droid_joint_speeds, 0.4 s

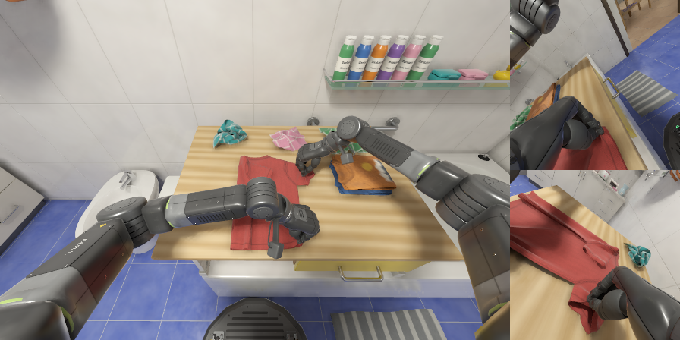R joints 72 39 -75 69 104 -64 -57, 560 -184 852, 0 -2 -100, 21 98 -2, 0, tips 14 46 123, 22 49 125, 4 47 125, -13 47 122, -28 49 109. L joints 58 14 -78 108 58 -63 0, 314 -129 846, 1 -4 -100, -4 100 -4, 0, tips 13 -49 122, 21 -45 124, 3 -52 128, -12 -47 122, -28 -49 109. Torso joints 285. Base. Head 0 45. Camera 97 -2 1374, 67 0 -74, 0 -100 0

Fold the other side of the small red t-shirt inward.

[0.14, -0.09, 0.01, 0.02, -0.03, -0.16, 0.10, 1.00, 0.000, 0.000, 0.000, 0.000, 0.000, 0.000, 0.000, 0.000, 0.000, 0.000, 0.000, 0.000, 0.000, 0.000, 0.000, -0.06, 0.17, 0.09, 0.15, 0.06, 0.14, -0.07, 1.00, -0.001, 0.001, 0.002, 0.000, 0.000, 0.000, 0.000, 0.003, -0.001, 0.000, 0.000, 0.000, 0.000, 0.000, 0.000, 0.000, 0.000, 0.000, 0.000, 0.00, 0.00]
